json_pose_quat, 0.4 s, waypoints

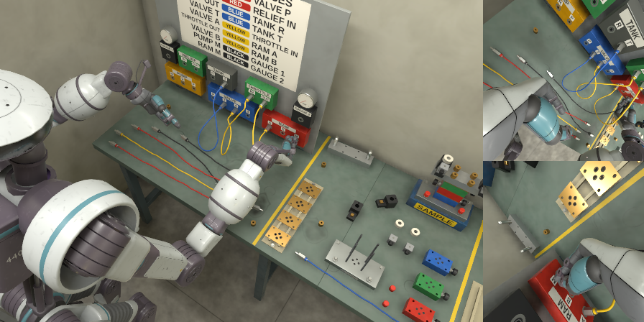R 848 -295 912, 97 22 -9, -2 -30 -95, 0, tips 23 57 151, 36 60 154, 9 54 149. L 587 62 1024, -7 -94 -34, -40 -29 87, 16, tips 22 -32 153, 23 -83 155, 9 -54 93. Base. Camera -68 -651 2067, 50 32 -80, 56 -83 2
{"right": {"position": [0.848, -0.295, 0.912], "rotation": [0.459, -0.638, 0.371, -0.495], "gripper": 0.000, "thumb": [0.023, 0.057, 0.151], "index": [0.036, 0.060, 0.154], "middle": [0.009, 0.054, 0.149]}, "left": {"position": [0.587, 0.062, 1.024], "rotation": [0.566, 0.798, -0.188, 0.091], "gripper": 0.016, "thumb": [0.022, -0.032, 0.153], "index": [0.023, -0.083, 0.155], "middle": [0.009, -0.054, 0.093]}, "base": [0.000, 0.000, 0.000]}

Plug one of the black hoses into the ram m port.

{"right": {"position": [0.859, -0.297, 0.907], "rotation": [0.386, -0.686, 0.305, -0.537], "thumb": [0.025, 0.084, 0.137], "index": [0.028, 0.044, 0.146], "middle": [0.007, 0.050, 0.146]}, "left": {"position": [0.590, 0.060, 1.022], "rotation": [0.565, 0.798, -0.187, 0.090], "middle": [0.009, -0.055, 0.092]}}
